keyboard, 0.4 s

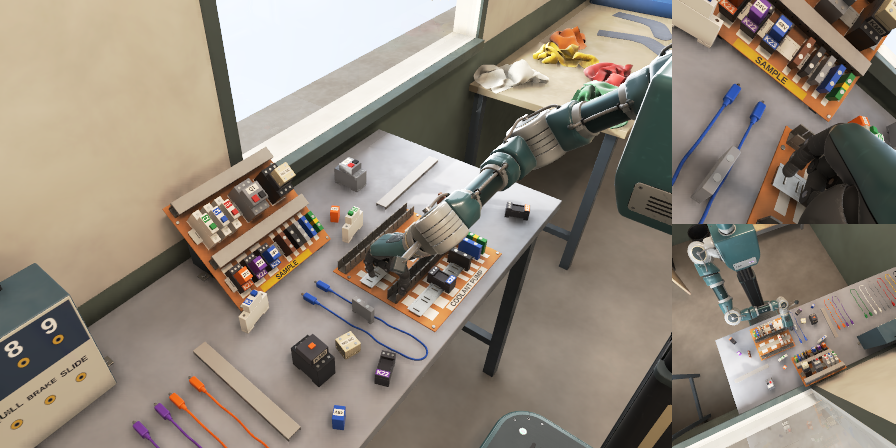R 83 804 749, 1 100 0, -75 1 66, 42, tips 15 8 124, 15 85 125, 6 43 74, -10 41 66, -22 39 59. Base. Camera 883, -2 65 76, 100 3 0

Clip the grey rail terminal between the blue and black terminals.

> a42 f14 s19 e1 x1 ring 0 -1 0
